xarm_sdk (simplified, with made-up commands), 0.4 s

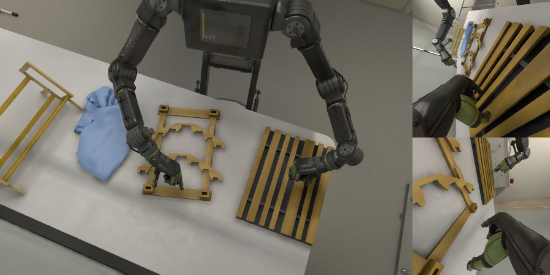R 547 -105 847, 61 6 -79, -12 99 -2, 59, tips 14 -5 124, 15 94 127, 6 44 74, -9 40 65, -21 40 59. L 419 357 826, 42 -9 -90, 14 99 -3, 27, tips 15 -18 124, 16 -76 125, 6 -44 74, -10 -40 66, -22 -39 60. Base. Camera 889 120 2009, -43 -10 -90, -21 98 -1
right.set_servo_cartesian([546.6, -104.9, 846.6, -178.7, 38.1, -172.4])
right.set_gripper_position(525)
right.move_thumb(14.3, -5.2, 124.3)
right.move_index(15.1, 94.4, 127.0)
right.move_middle(6.0, 43.8, 74.0)
right.move_ring(-9.5, 39.7, 64.6)
right.move_little(-21.5, 39.7, 58.6)
left.set_servo_cartesian([419.5, 356.5, 825.9, -178.0, 25.3, 172.5])
left.set_gripper_position(239)
left.move_thumb(15.1, -18.0, 124.4)
left.move_index(15.6, -76.0, 125.4)
left.move_middle(6.2, -43.9, 74.3)
left.move_ring(-10.1, -40.2, 66.2)
left.move_little(-21.5, -39.1, 59.6)
base.move(0.0, 0.0, 0.0)

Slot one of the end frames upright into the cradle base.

right.set_servo_cartesian([517.7, -101.7, 836.1, -179.5, 21.4, -173.2])
right.set_gripper_position(555)
right.move_thumb(14.8, -6.2, 124.3)
right.move_index(15.0, 99.9, 125.6)
right.move_middle(6.0, 43.9, 74.0)
right.move_ring(-9.4, 39.7, 65.3)
right.move_little(-21.5, 38.7, 59.5)
left.set_servo_cartesian([415.3, 366.2, 810.6, -178.0, 25.2, 172.0])
left.set_gripper_position(238)
left.move_thumb(15.2, -18.5, 124.5)
left.move_index(15.6, -76.1, 125.4)
left.move_middle(6.2, -43.9, 73.7)
left.move_ring(-10.1, -40.2, 66.5)
left.move_little(-21.2, -39.1, 59.7)
